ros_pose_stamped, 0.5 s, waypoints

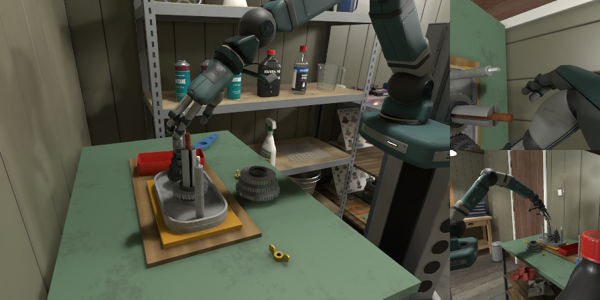R 723 215 1007, 40 -31 -86, 61 80 0, 87, tips 15 -4 124, 24 98 125, 6 98 125. Camera 716 764 1176, -11 -92 -38, -99 12 1
pose: {position: {x: 0.7235, y: 0.2147, z: 1.0067}, orientation: {x: 0.308, y: 0.915, z: -0.085, w: 0.246}}
gripper: {position: 0.0871}
thumb: {thumb_x: 0.0151, thumb_y: -0.0042, thumb_z: 0.1242}
index: {index_x: 0.0244, index_y: 0.0981, index_z: 0.1254}
middle: {middle_x: 0.0061, middle_y: 0.0976, middle_z: 0.1253}

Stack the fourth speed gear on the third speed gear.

pose: {position: {x: 0.7235, y: 0.2165, z: 0.8594}, orientation: {x: 0.308, y: 0.915, z: -0.085, w: 0.246}}
gripper: {position: 0.0880}
thumb: {thumb_x: 0.0144, thumb_y: -0.0047, thumb_z: 0.1242}
index: {index_x: 0.0243, index_y: 0.0980, index_z: 0.1254}
middle: {middle_x: 0.0060, middle_y: 0.0974, middle_z: 0.1253}
